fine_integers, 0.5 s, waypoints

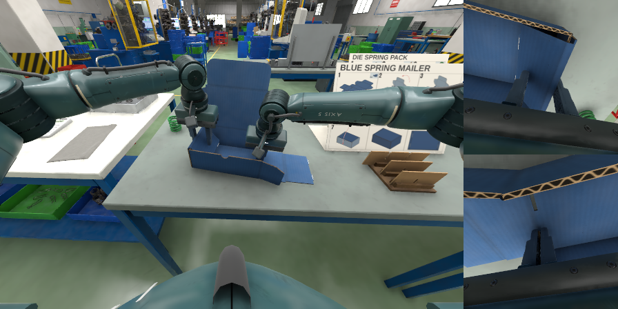R 510 -97 17, 26 1 -96, 18 98 6, 3. L 533 98 72, 14 1 -99, 18 98 3, 39. Base. Head 0 40. Camera 112 0 364, 76 0 -64, 0 -100 0
51028,-9700,1712,2687,28632,495,280,53261,9763,7203,2741,29854,304,3862,0,0,0,2,7033

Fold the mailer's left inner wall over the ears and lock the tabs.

51157,-9752,426,2672,28853,-213,0,54920,10104,2256,2445,27354,-263,2991,-9,4,1,12,7030
